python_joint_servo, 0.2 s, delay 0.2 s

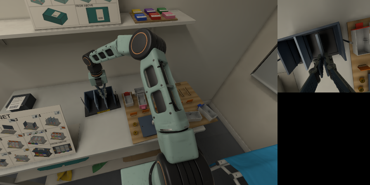R joints 1 56 43 78 -40 61 41, 574 238 134, 0 0 -100, 11 -99 0, 5. Torso joints 424. Base. Head -12 47. Camera -2 118 740, 66 -14 -73, -21 -98 0
arm.servo_j([0.024, 0.977, 0.746, 1.366, -0.699, 1.063, 0.724])
arm.gripper.move(0.005)
torso.move(0.424)
base.move(0.000, 0.000, 0.000)
head.move(-0.211, 0.824)

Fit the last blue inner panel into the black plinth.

arm.servo_j([0.015, 0.998, 0.739, 1.332, -0.701, 1.071, 0.710])
arm.gripper.move(0.000)
